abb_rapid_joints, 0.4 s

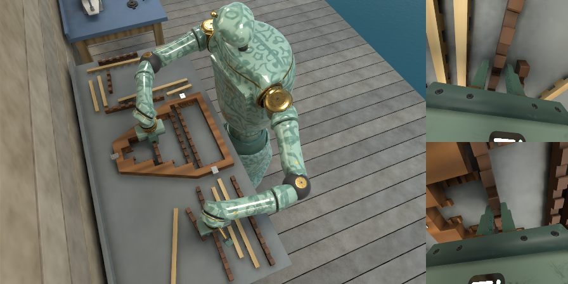R joints 95 5 -82 74 122 -119 28, 537 12 47, 0 -1 -100, -98 17 0, 15. L joints 81 68 -69 88 119 -112 -46, 509 459 17, 1 0 -100, 98 -19 1, 32. Torso joints 258. Base. Camera 652 670 1080, -28 -44 -86, -85 52 1
T_ROB_R: MoveAbsJ [95.4,5.0,-81.7,73.6,122.3,-118.8,27.9], vmax, fine, tool0;
T_ROB_R: g_MoveTo 15.4;
T_ROB_L: MoveAbsJ [81.2,68.2,-69.0,87.8,119.3,-112.1,-46.0], vmax, fine, tool0;
T_ROB_L: g_MoveTo 31.6;
Set_torso [258.5];
Set_base [0.0,0.0,0.0];

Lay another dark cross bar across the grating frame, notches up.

T_ROB_R: MoveAbsJ [93.1,5.6,-81.7,74.3,119.5,-116.9,26.7], vmax, fine, tool0;
T_ROB_R: g_MoveTo 0.0;
T_ROB_L: MoveAbsJ [81.2,68.1,-68.9,87.7,119.2,-112.1,-46.0], vmax, fine, tool0;
Set_base [0.0,0.1,0.0];
